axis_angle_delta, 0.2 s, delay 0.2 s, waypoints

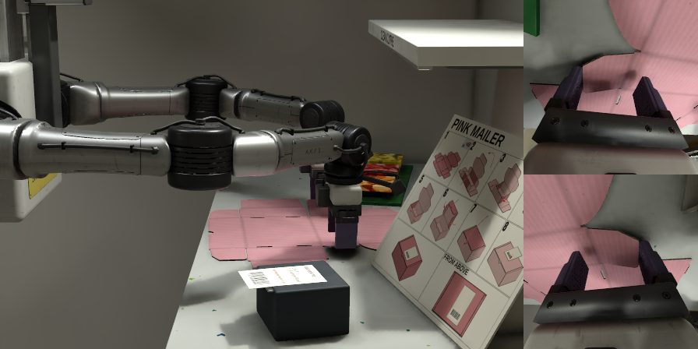R 654 -56 35, -1 7 -100, 8 -99 -7, 75. L 631 208 35, 1 -6 -100, 8 -99 6, 75. Base. Camera 528 -1614 502, -1 97 -22, 100 1 0

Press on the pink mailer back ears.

right position: 0.0 0.5 2.0; rotation: 0.25 0.60 -0.76 0.4; gripper: 7.4
left position: 0.0 0.0 2.0; rotation: -0.12 -0.29 -0.95 0.5; gripper: 7.4
base: -0.1 0.0 0.0
